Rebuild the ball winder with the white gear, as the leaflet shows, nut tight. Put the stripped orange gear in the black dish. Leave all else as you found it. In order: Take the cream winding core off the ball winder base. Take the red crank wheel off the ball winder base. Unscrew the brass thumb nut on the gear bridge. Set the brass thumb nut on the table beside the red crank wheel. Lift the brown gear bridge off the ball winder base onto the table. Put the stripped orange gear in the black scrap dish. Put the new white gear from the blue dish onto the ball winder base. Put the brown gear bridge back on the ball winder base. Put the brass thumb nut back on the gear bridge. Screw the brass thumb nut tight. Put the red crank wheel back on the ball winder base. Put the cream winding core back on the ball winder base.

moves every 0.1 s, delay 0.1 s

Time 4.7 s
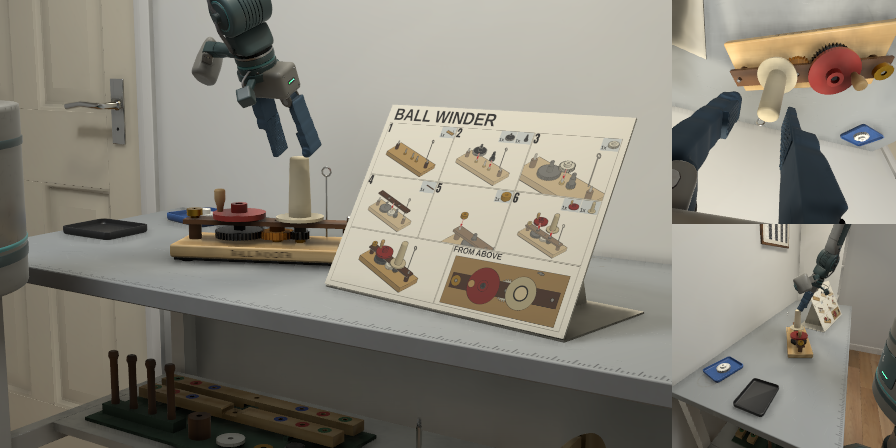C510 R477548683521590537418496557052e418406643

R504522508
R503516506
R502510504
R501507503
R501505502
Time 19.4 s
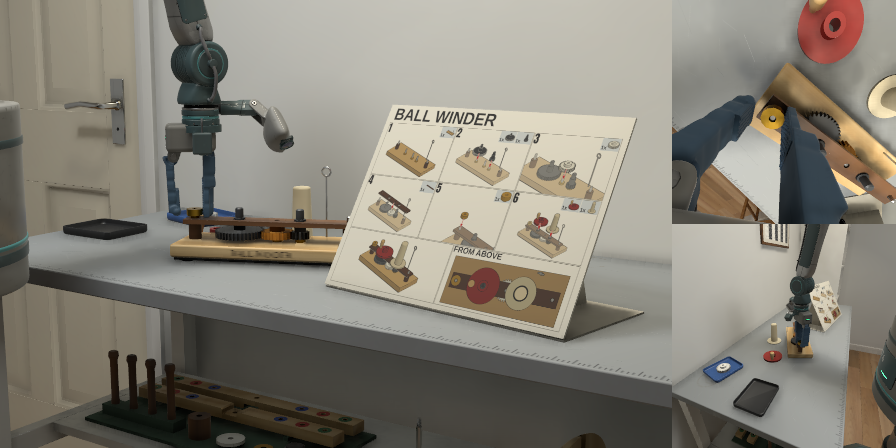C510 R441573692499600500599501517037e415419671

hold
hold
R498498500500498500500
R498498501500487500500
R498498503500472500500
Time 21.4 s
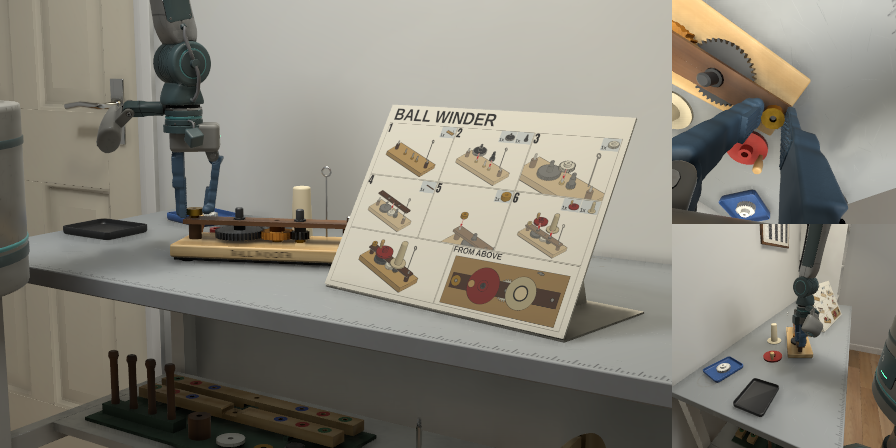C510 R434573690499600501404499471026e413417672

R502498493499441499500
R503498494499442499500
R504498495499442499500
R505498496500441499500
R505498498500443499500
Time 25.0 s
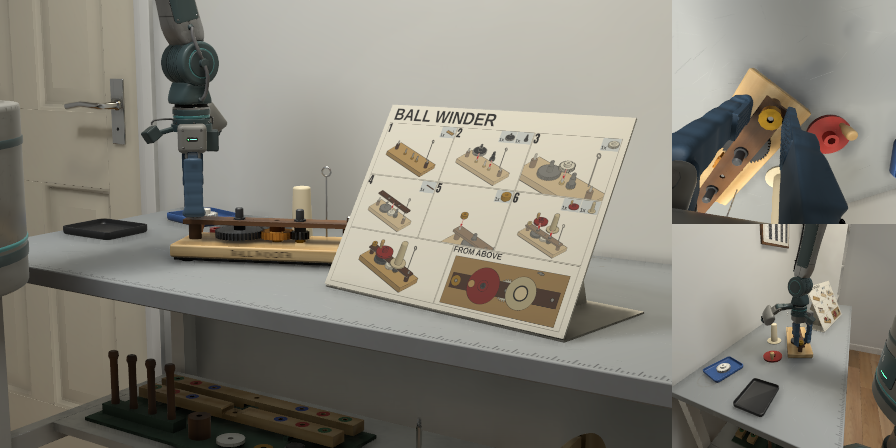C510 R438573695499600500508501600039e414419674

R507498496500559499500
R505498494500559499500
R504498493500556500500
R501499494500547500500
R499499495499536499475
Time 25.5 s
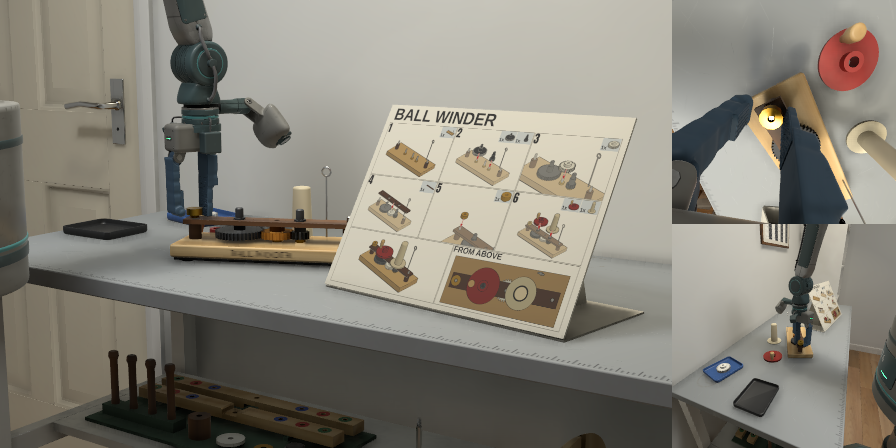C510 R441573693499600500591501540039e415419671

R497499497499519499500
R498499499500506500500
R498499499
hold
hold
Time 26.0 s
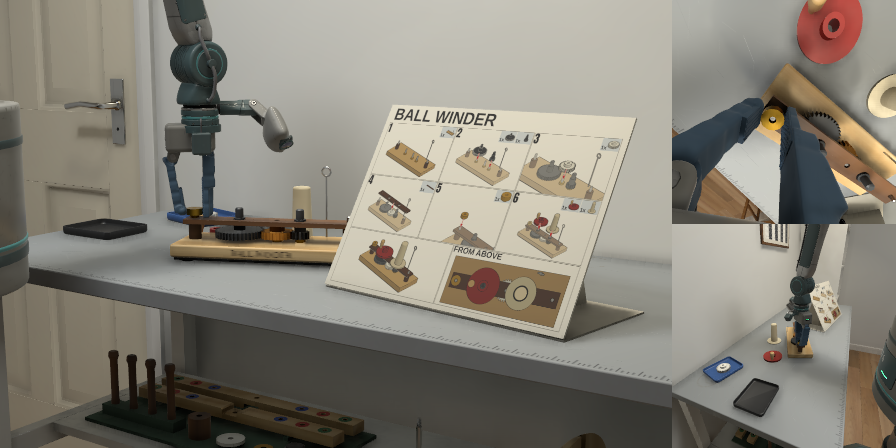C510 R441573692499600500599501516026e415419671

R499499499500497500500
R498498501500486500500
R498498502500472500500
R496498504500457500500
R495498504500447500500
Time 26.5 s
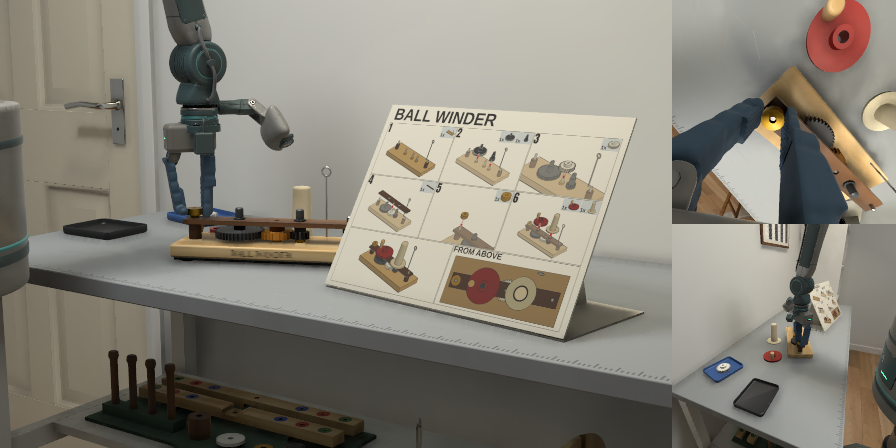C510 R441573693500600500590501544026e415419672

R494498504500442500500
R493498503500441501500
R492498502500441501500
R492498500500442501500
R492498499500442501500
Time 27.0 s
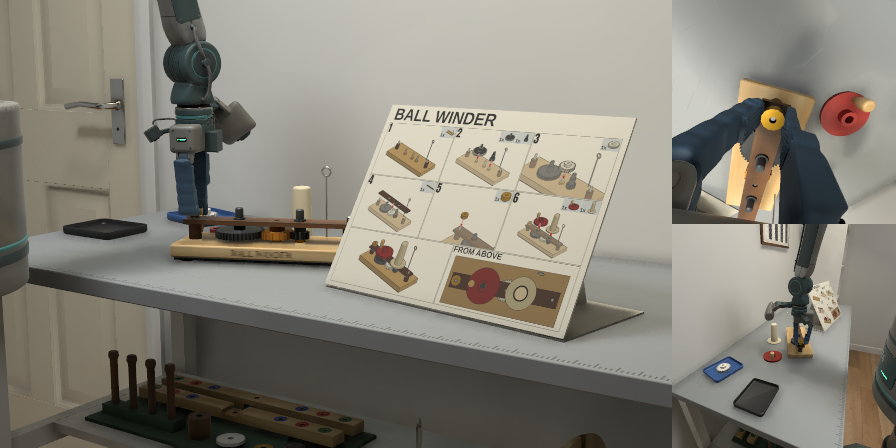C510 R437573694500600500491500600026e413418674

R492498497500441501500
R493498496500441501500
R494498495500441500500
R495498494500441500500
R496498493499442500500
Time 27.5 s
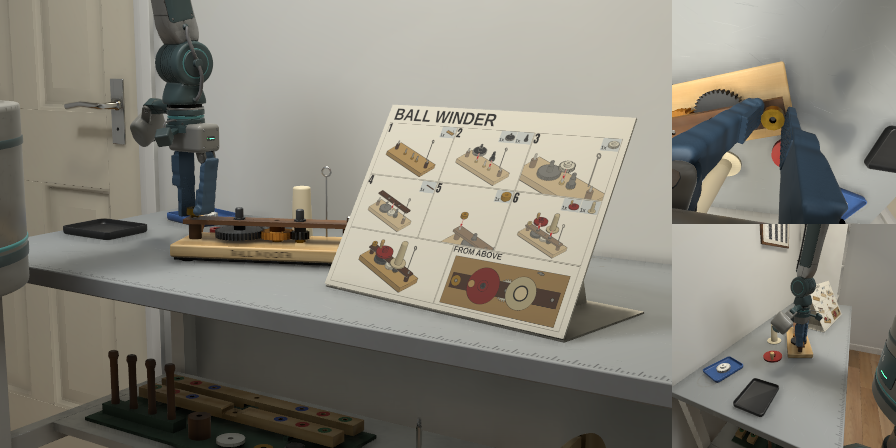C510 R435573693500600501411500546026e413417673

R497498493499442500500
R499498493499441500500
R500498493499440499500
R502498493499440499500
R503498494499441499500
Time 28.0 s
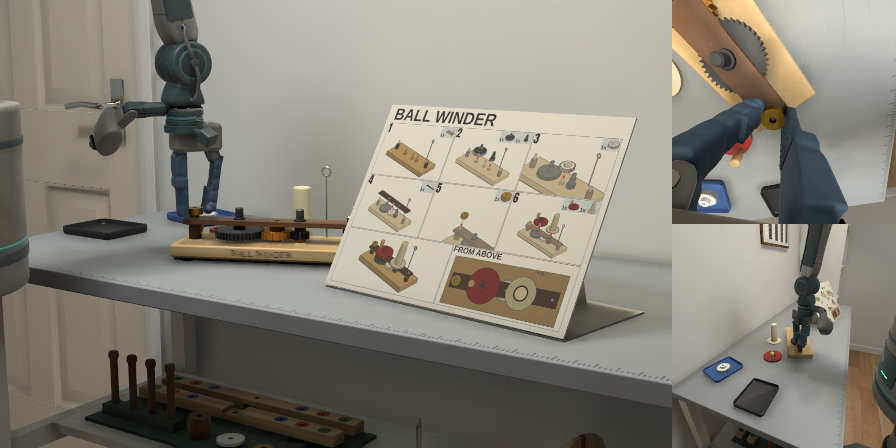C510 R435573689499600501419500441026e414417671

R504498495499441499500
R505498497499441499500
R505498498500443499500
R504498499500452499500
R503498500500464499500
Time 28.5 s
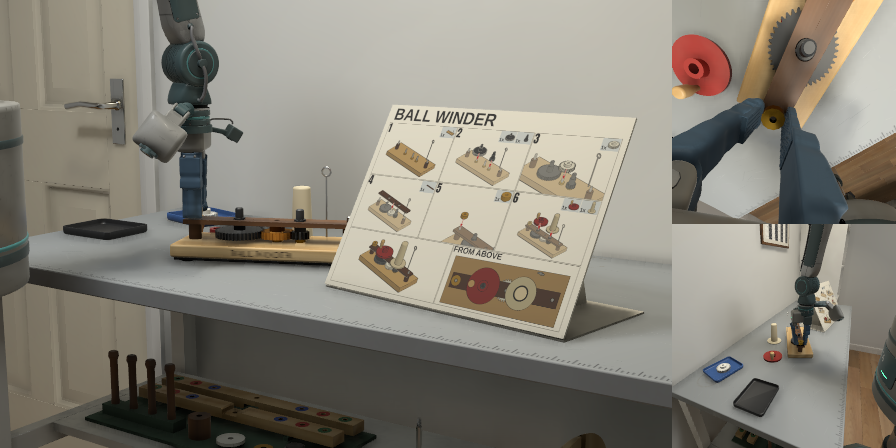C510 R438573688498600499521500402026e415417670

R501498499500480499500
hold
hold
R499499499500501500514
hold
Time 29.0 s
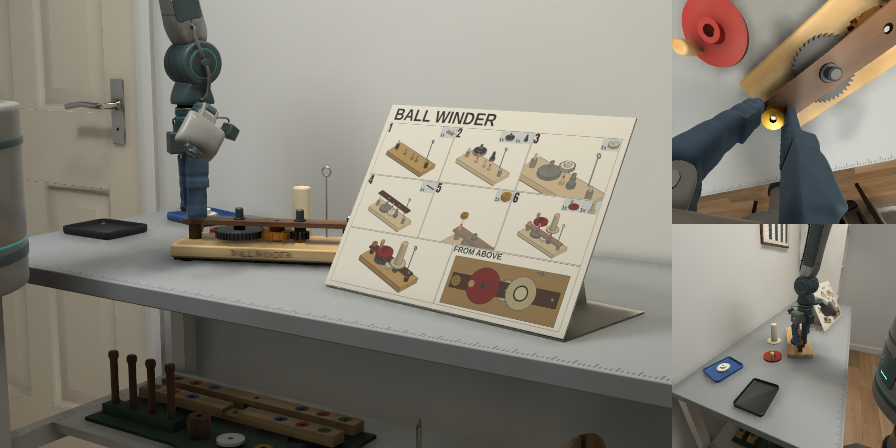C510 R439573688499600499538500408026e415418670

hold
hold
R498498500500502499500
R497498498500513499500
R496499497500528500500
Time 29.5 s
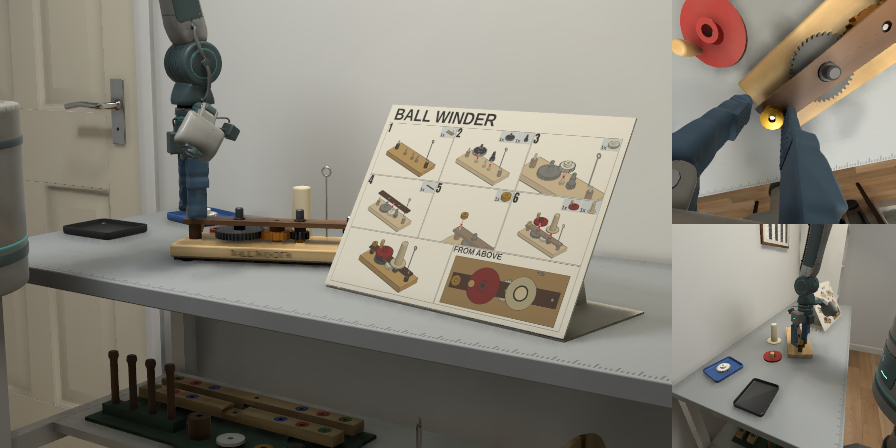C510 R439573688500600499535499406040e415417670

R494499497500543500500
R491499499500553500500
R490499502500558500500
R491499504500559500500
R493498505500559500500
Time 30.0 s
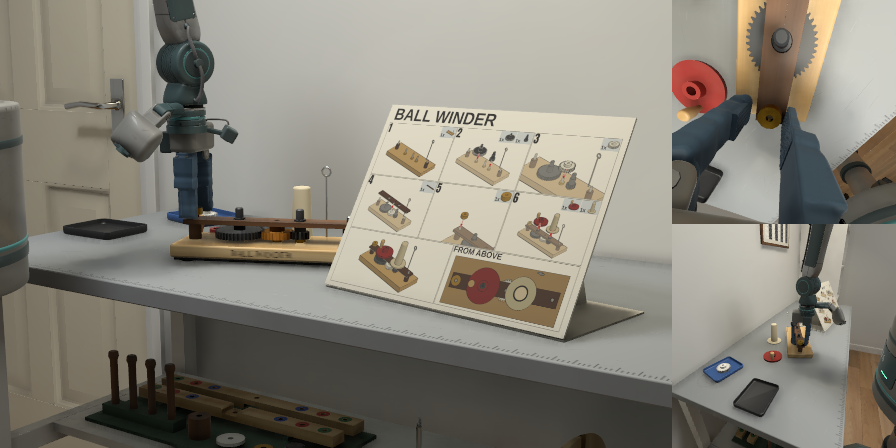C510 R435573688500600499448499415040e414417671

R494498506501559500500
R495499508501559500500
R496499508500559500500
R499499508500559500500
R501499508501559500500
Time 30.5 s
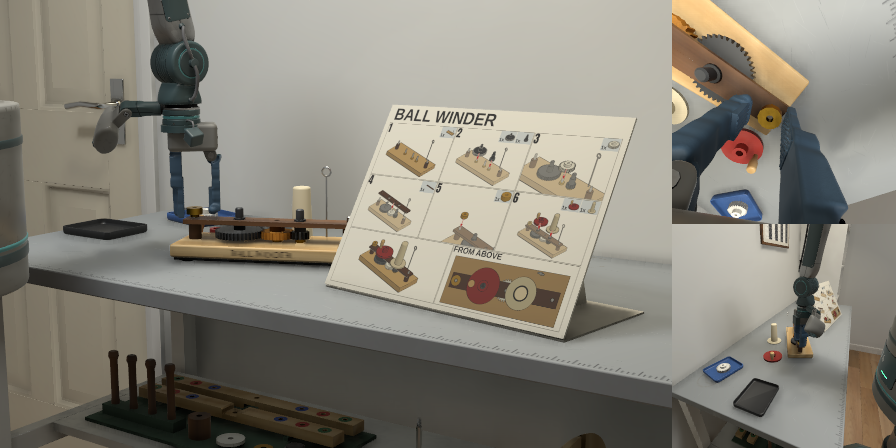C510 R433573691500600499400500509040e412417674

R503499508501559500500
R504499506500558500500
R505499505500558500500
R506499503501559500500
R507499501501559499500
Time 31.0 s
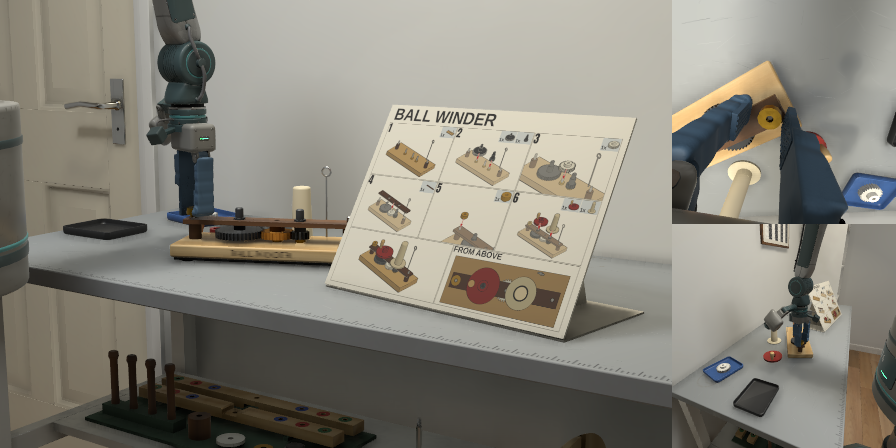C510 R436573695499600499464500593040e413418674

R508499500500558499500
R507498498500558500500
R507498496500559500500
R506498494500559499500
R504499493499557499500
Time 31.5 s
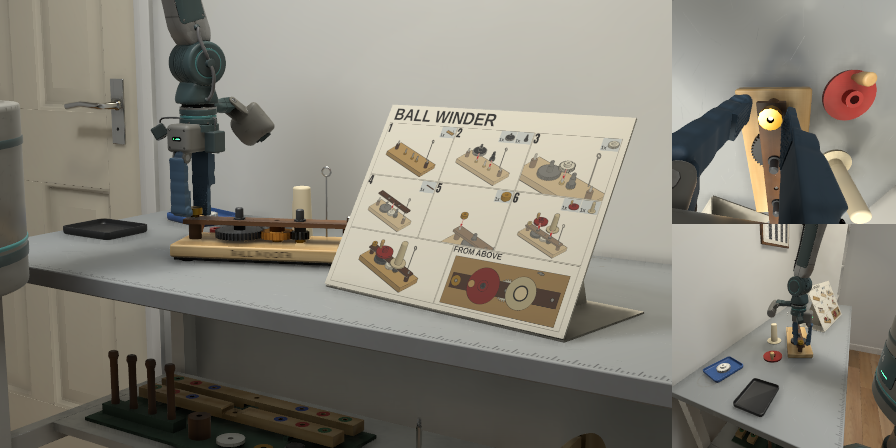C510 R440573694499600500568501573040e415419672

R501499494499547499500
R498499495500535500474
R498499496500519500500
R498499498
hold
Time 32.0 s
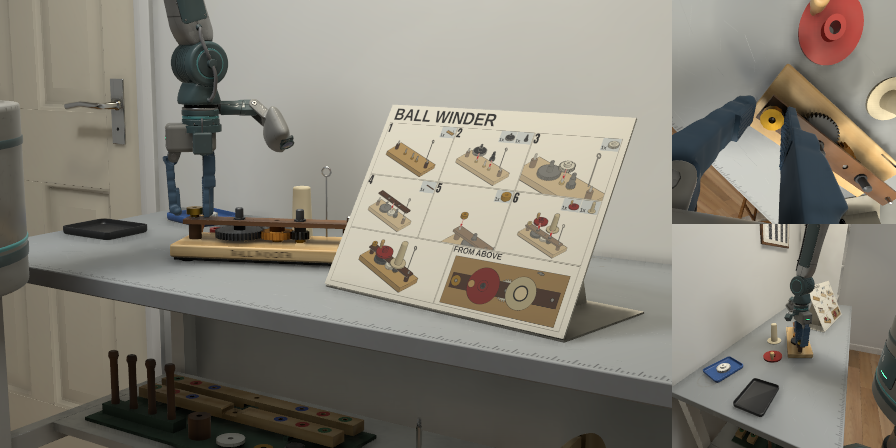C510 R441573692499600500599501516027e415419671

R498499500500497500500
R498499501500486500500
R498499503500472500500
R496498504500458500500
R495498505500447500500
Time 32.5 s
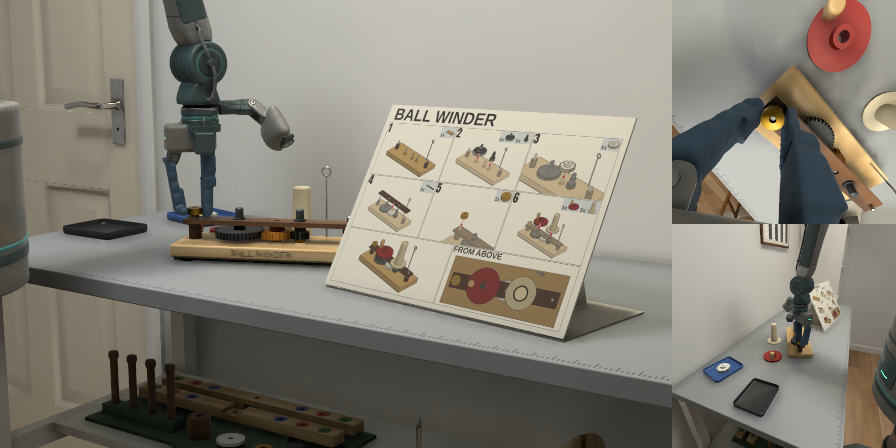C510 R441573693499600500589501545027e415419672

R493498505500442500500
R492499504500442501500
R492499502500442501500
R491498501500442501500
R491498499500441501500
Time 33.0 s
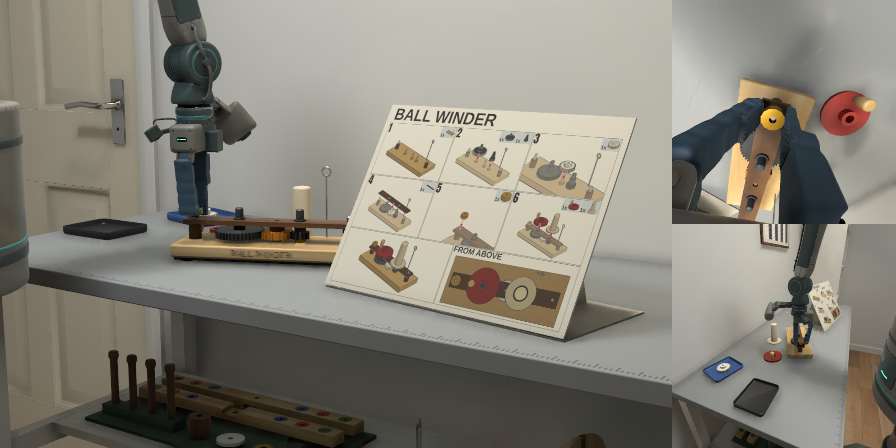C510 R438573694500600499502501600027e413418674

R492498497500441501500
R492498496500442501500
R493498495500442501500
R494498494499441501500
R496498493499441500500
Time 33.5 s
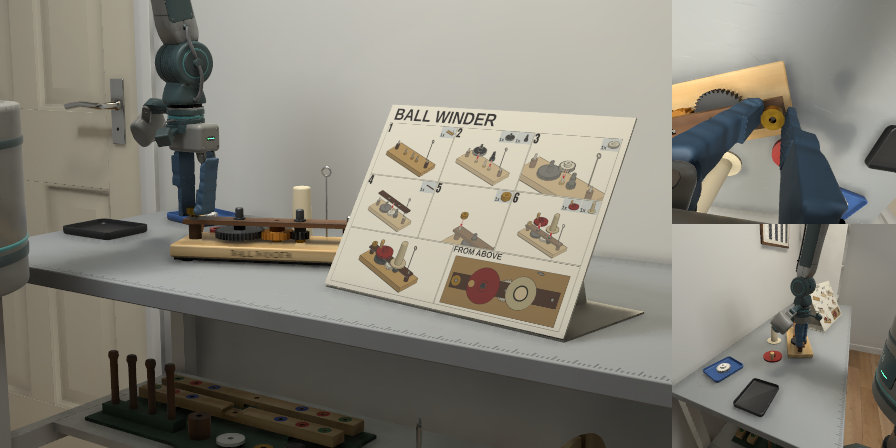C510 R435573693500600500411500546027e412417674

R497498493499441500500
R499498492499441500500
R501498493499441500500
R502498493499441500500
R503498494499441499500
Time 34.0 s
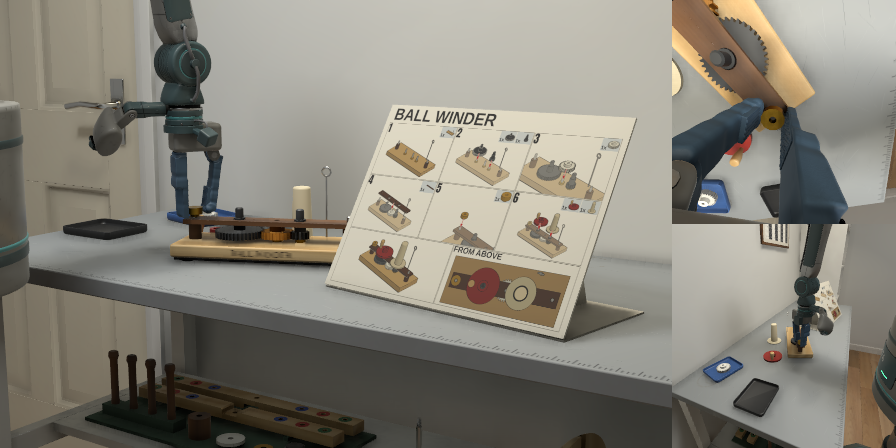C510 R435573689499600501419499441027e414417671

R504498495499441499500
R505498497499441499500
R505498498500443499500
R504498499500452499500
R503499500500464499500
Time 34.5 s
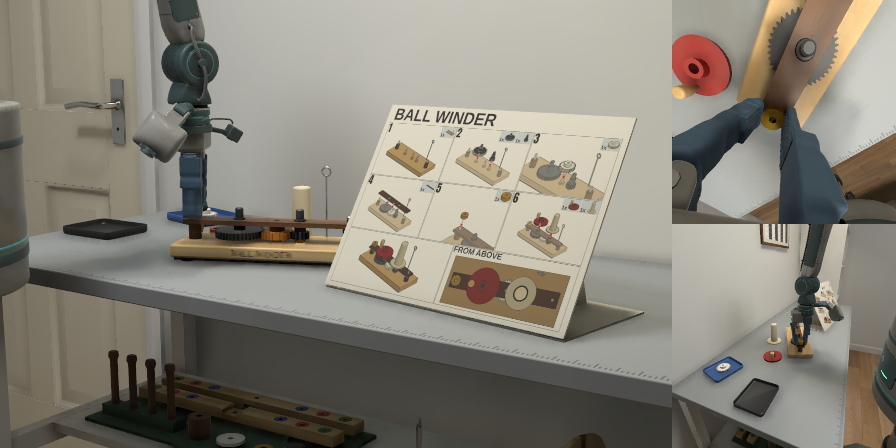C510 R438573688498600500514500401027e415417670

R501499500500480499500
hold
hold
R499499499500500500513
hold
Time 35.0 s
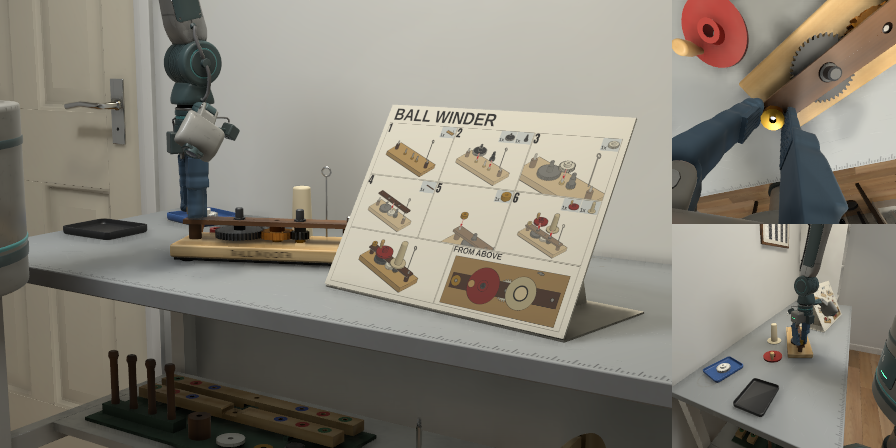C510 R439573688499600499538500407027e415418670

hold
R499498500
R498498500500502499500
R497499498500514499500
R496499497500528500500
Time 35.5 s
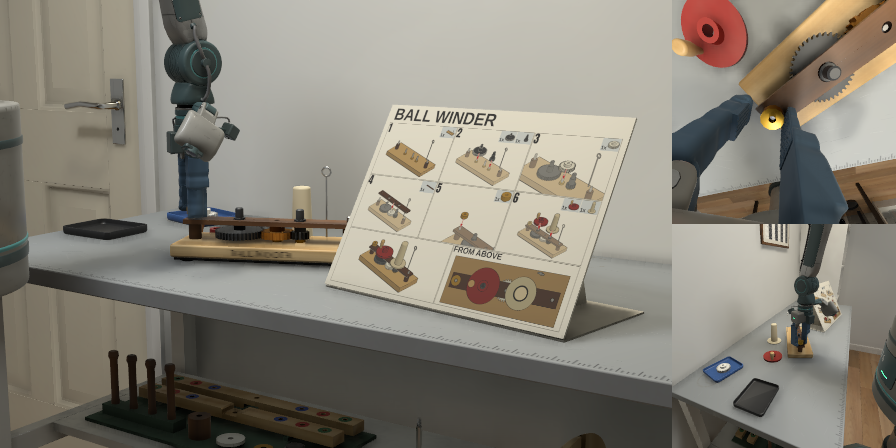C510 R439573688499600499535500406040e415417670

R494499497500542500500
R491498499500553500500
R490498502500558500500
R491499504500559500500
R493499505500559500500
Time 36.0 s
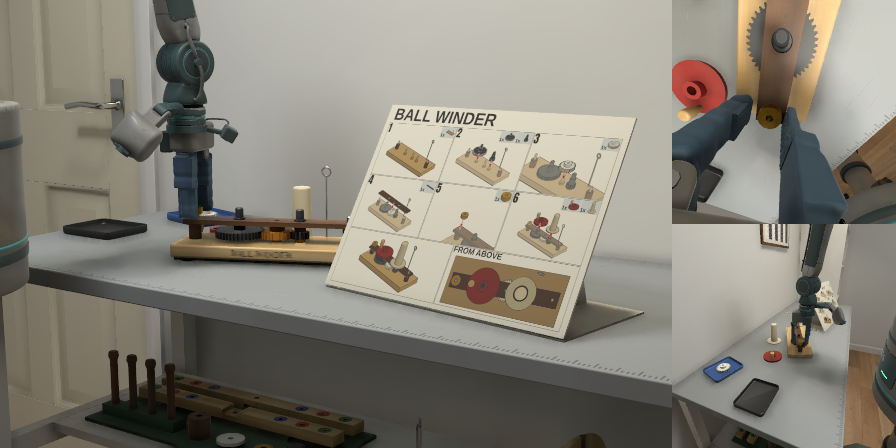C510 R435573688500600499439499421040e414417671

R494499506500559500500
R495498508501559500500
R496499508501559500500
R499499508500559500500
R501499508500559500500
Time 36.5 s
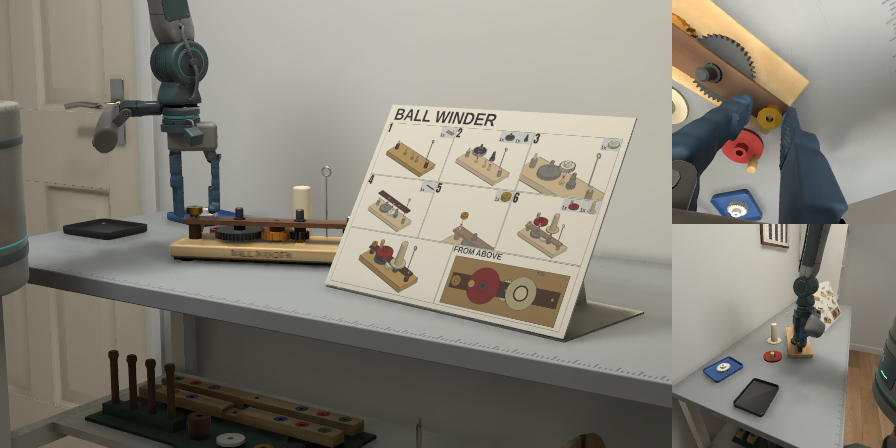C510 R433573691500600499400500509040e412417674

R503499508501559500500
R504499506501559500500
R506498504500558500500
R507498503500558500500
R507499502500559499500
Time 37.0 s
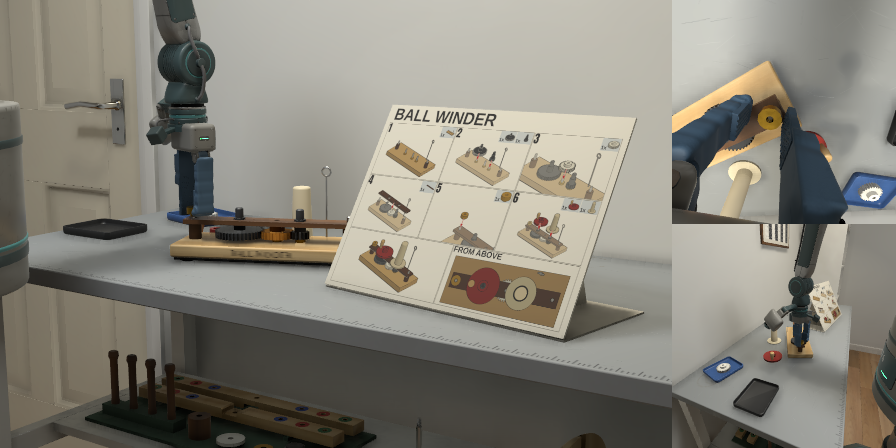C510 R436573695499600499464500593040e413418674

R507499500500559499500
R507499498500558499500
R507499496500558499500
R506499494500559499500
R504498493500557499500
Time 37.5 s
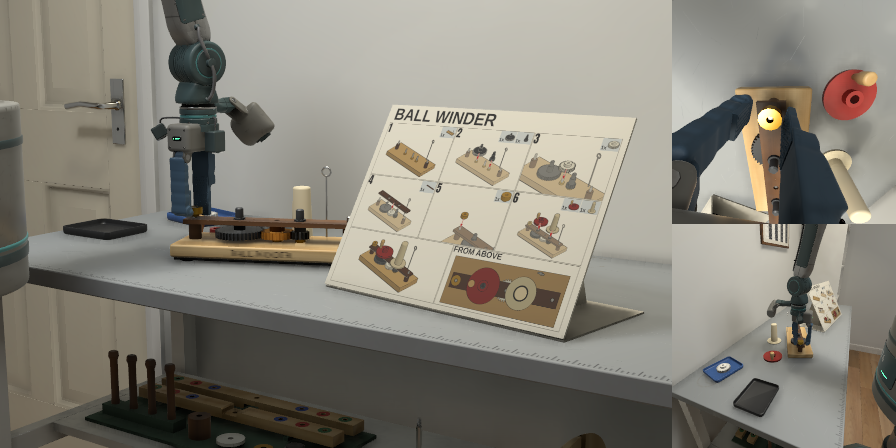C510 R440573694499600499568501574040e415419673

R501498493500547499500
R498498495500535500475
R497499497500519500500
hold
hold
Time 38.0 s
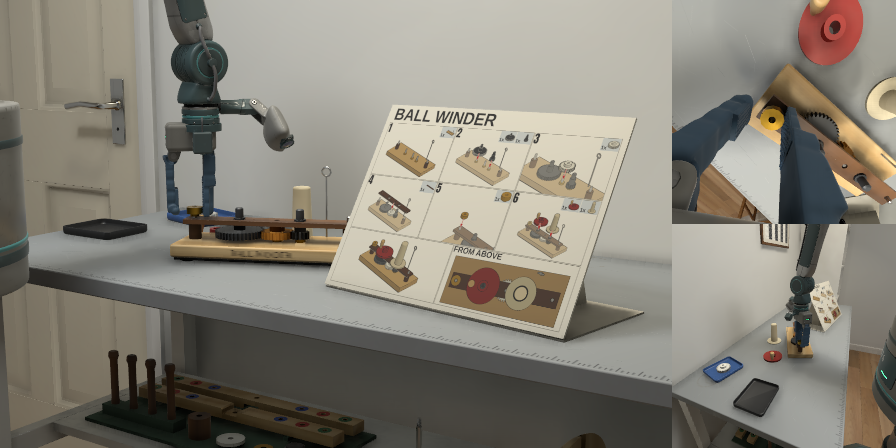C510 R441573692499600500599501517027e415419671

hold
R499499500500500500500
R499499500500498500500
R499499501499487500500
R498499503500472500500
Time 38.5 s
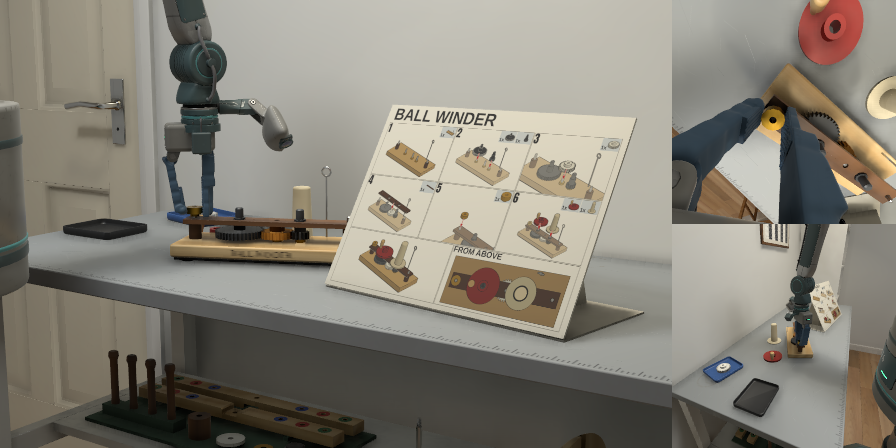C510 R441573692500600500597501525026e415419672

R496499504500457500500
R495499505500447500500
R494499504500442501500
R493499504500442501500
R492499502500442501500
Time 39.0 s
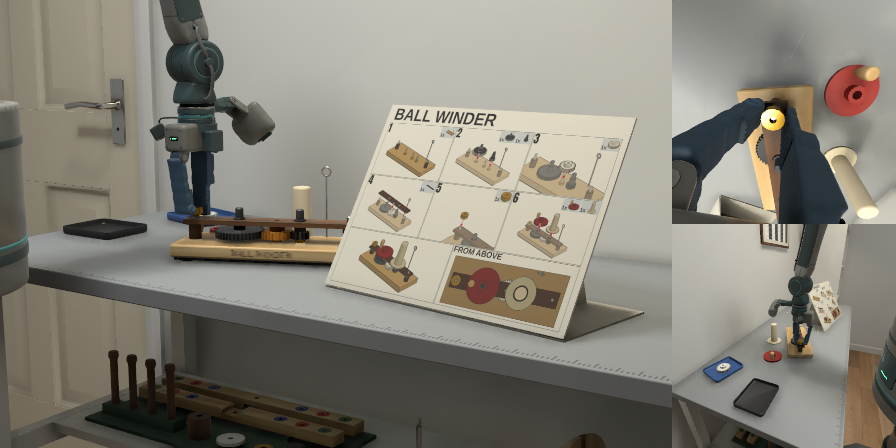C510 R439573694500600499534501594026e413419674

R491499501500441501500
R491499499500441501500
R492499498500442501500
R492499496500442501500
R493499495500441501500
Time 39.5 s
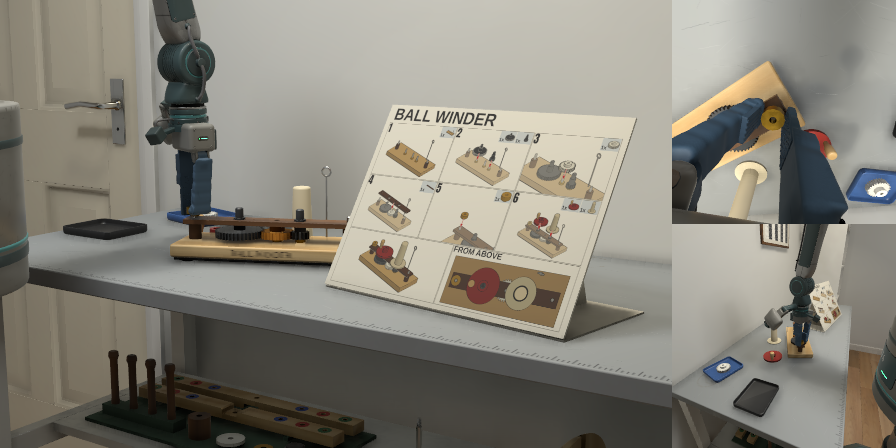C510 R435573693500600500431500573026e412418674

R494499494499441500500
R496499493499441500500
R497499493499441500500
R499499493499441500500
R500499493499442500500
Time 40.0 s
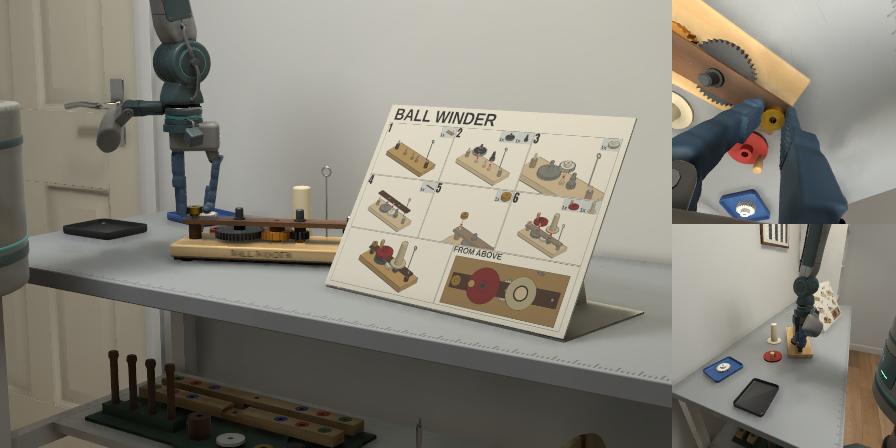C510 R435573690499600501404500470026e413417672

R502499493499441500500
R503499494499441499500
R504499495499441499500
R505499497499441499500
R505499498500443499500
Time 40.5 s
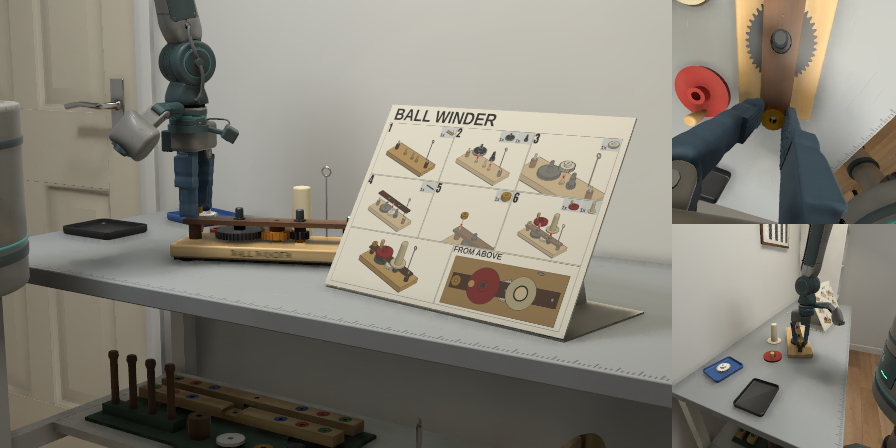C510 R437573688499600500484500401026e415417670

R504499499500452499500
R503499500500464499500
R501499500500481499500
R500499499500494500500
R499499499
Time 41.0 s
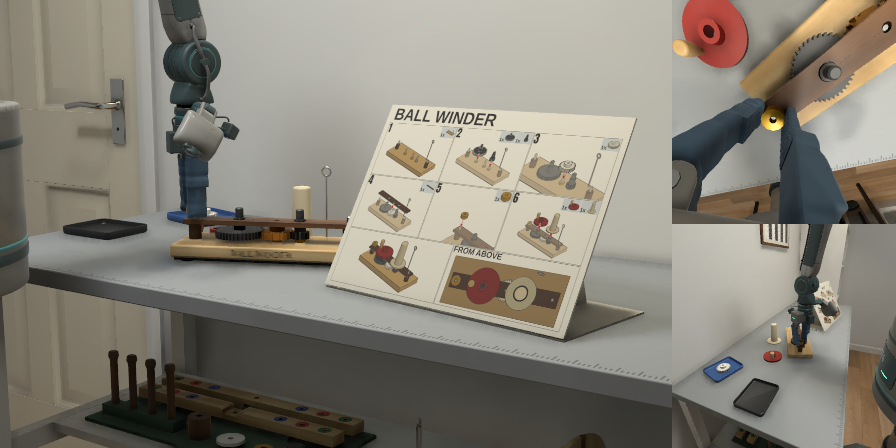C510 R439573688499600500538500407026e415417670

hold
hold
R499497499
R499496499
R499494499
R499494499
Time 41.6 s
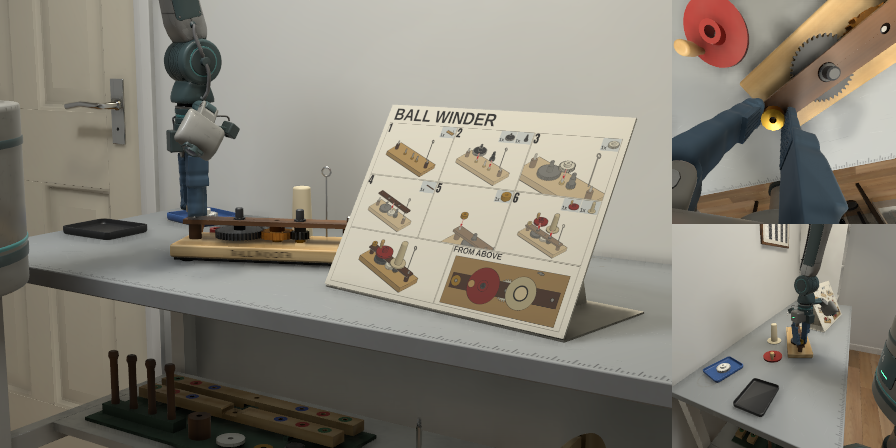C510 R439572688499600500538500407026e415417669

R499493500
R499492500
R499492500
R498494499
R499496500
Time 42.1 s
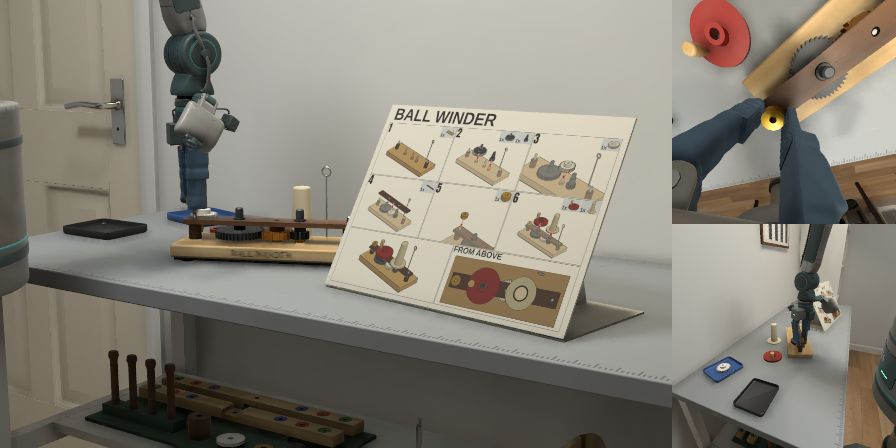C510 R439569688499600500538500407026e413414668

R499497500
hold
hold
R495496504500510500500
R492493509500521500500
R489494513500533500500
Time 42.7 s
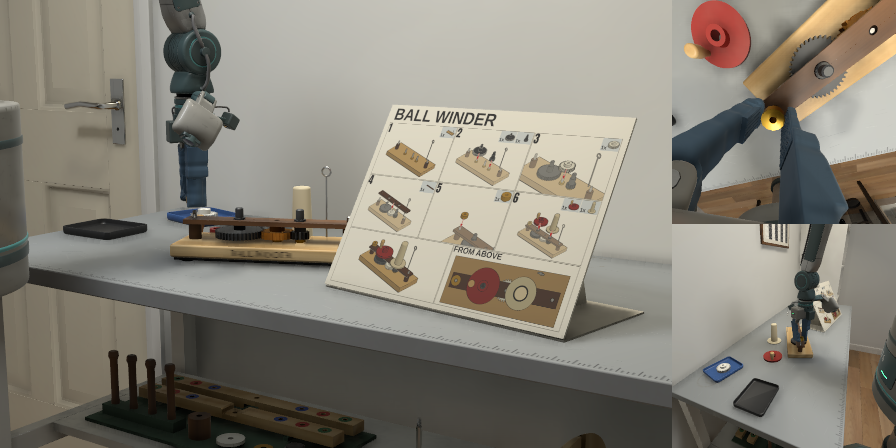C510 R438568689499600500528500404026e412413669

R487497514500542500500
R488499514500547500500
R489500513500548500500
R490502512501549500500
R490503511501550500500
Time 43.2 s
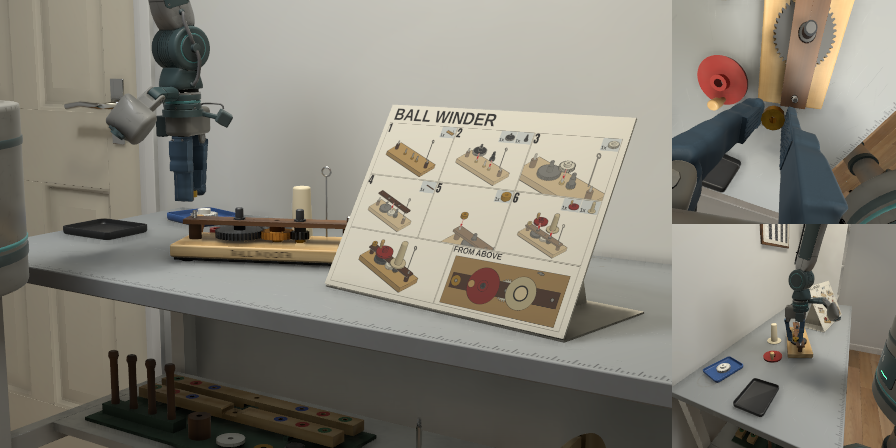C510 R432567696500600499449499414026e408413675

R491503510501549500500
R491503509501549500500
R492505509501549500500
R492506509501549500500
R493507508501549501500
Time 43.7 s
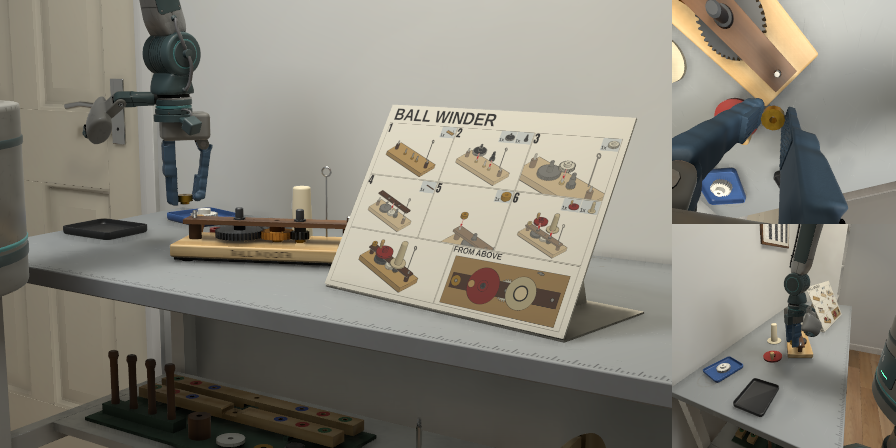C510 R428570702500600499401500490026e406416679

R493507508501550500500
R493508507500550500500
R493510506500549500500
R494512506501549500500
R495513506501549499500
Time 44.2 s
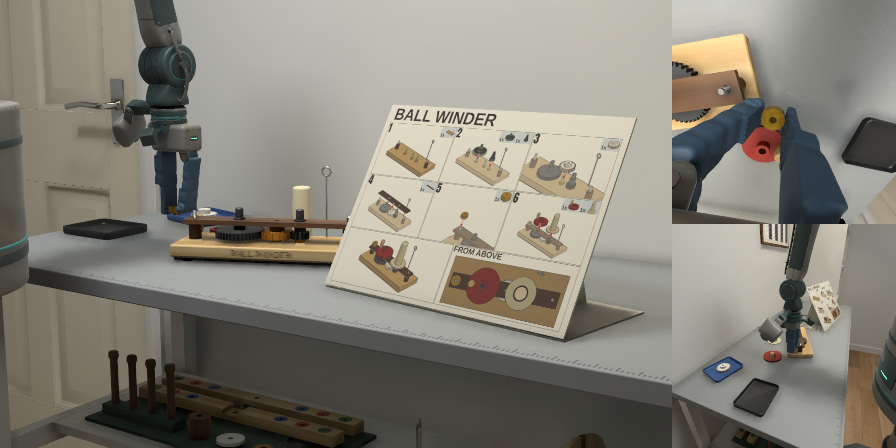C510 R425576706499600499433500574026e406421684

R496516504501547499500
R497518503501543499500
R498519501500531500500
R499518500500517500500
R499514500
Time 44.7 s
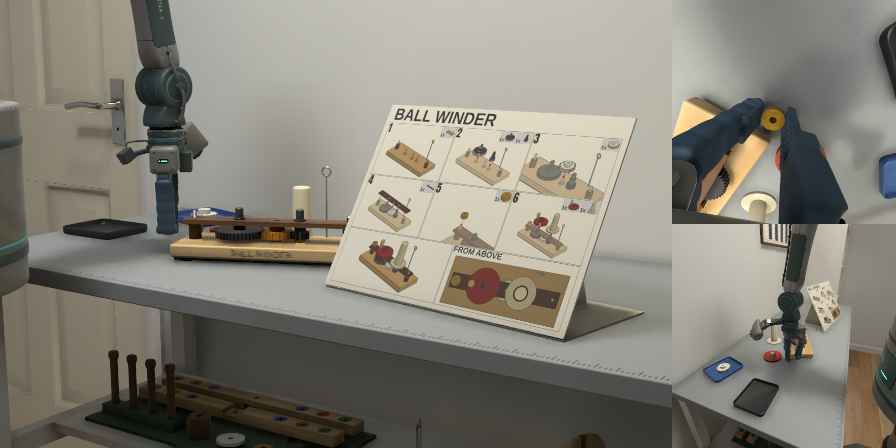C510 R424586708500600499500501600026e408430689

R499509499
R499505499
R499504499
R499502500500501500500
hold
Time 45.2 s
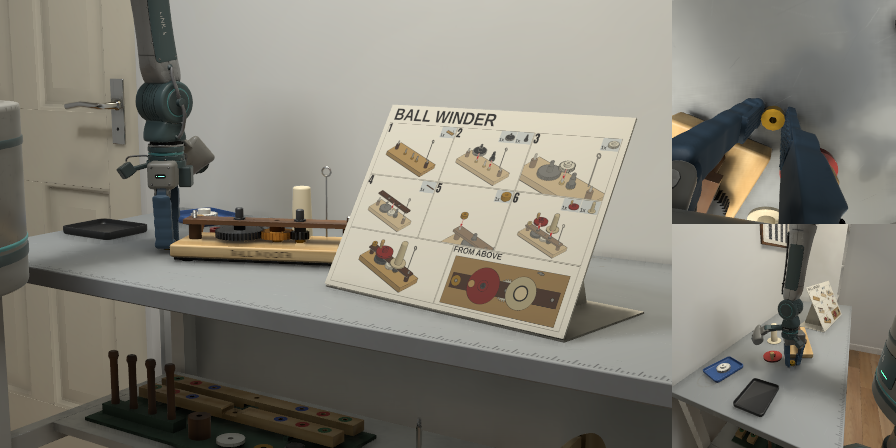C510 R424590708500600500503500600026e409433690

hold
R499499500
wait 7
R499499499500500500514
hold
hold
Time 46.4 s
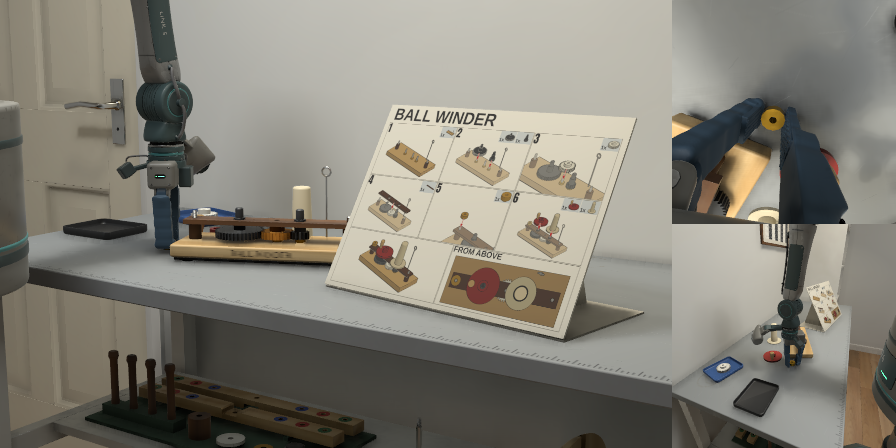C510 R424590708500600499503501600026e409433690

hold
hold
R499492501
R500482502500500499503
R503468501501501499500
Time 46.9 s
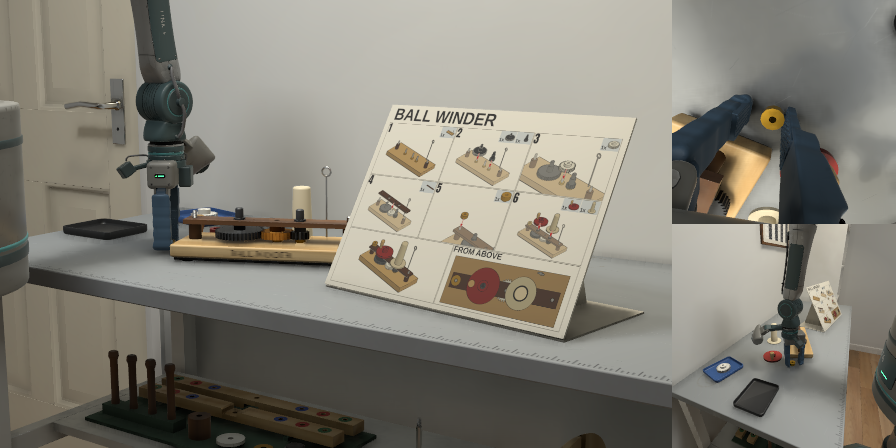C510 R424587708500600500504500600043e408430689

R508455498501502500503
R519450494502503500500
R529453488502504500504
R539463484502505500500
R547473480502506500500
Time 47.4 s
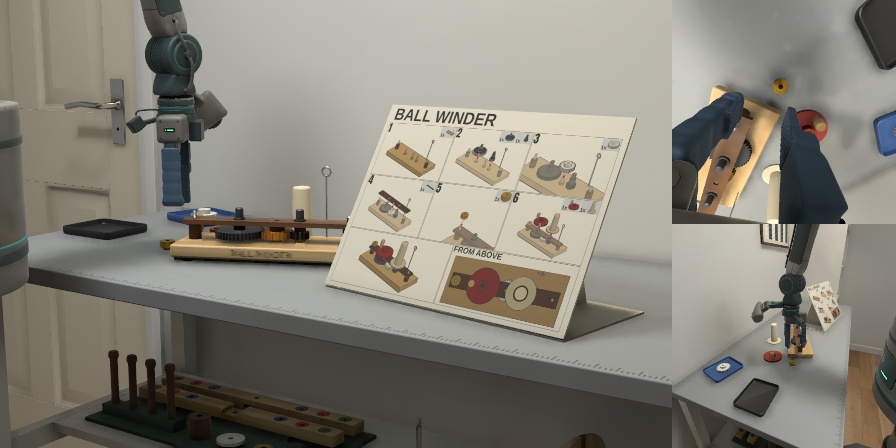C510 R434565705501600503509497600050e407412675

R551485478502507500500
R553494477503506499500
R551502477502505499500
R547507478502504499503
R537508483501503499503
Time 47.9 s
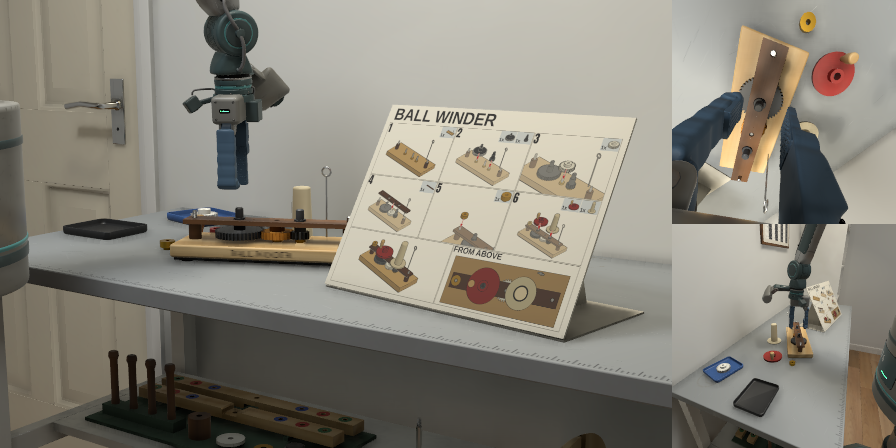C510 R461561694501600508519492598050e419416662

R525506488500502499503
R513504493500501499500
R505502497
hold
hold
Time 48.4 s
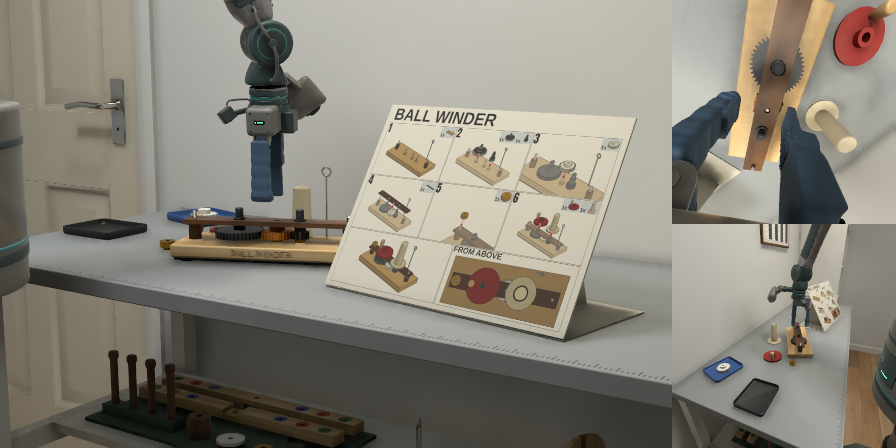C510 R472564689501600509522491597053e424420659

hold
hold
R499507500
R500516501499500501500
R500519500
R499516500
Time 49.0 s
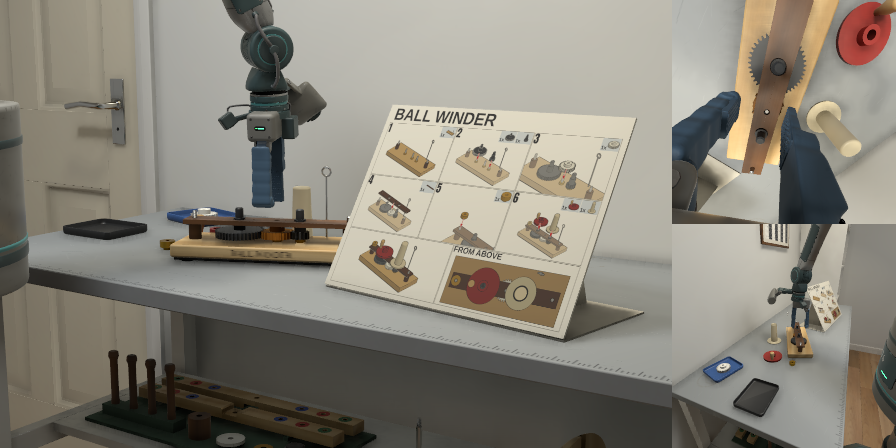C510 R472569690501600508522493597053e426425661

R498512499
R498509499
R498506499
R499504498500500499496
hold
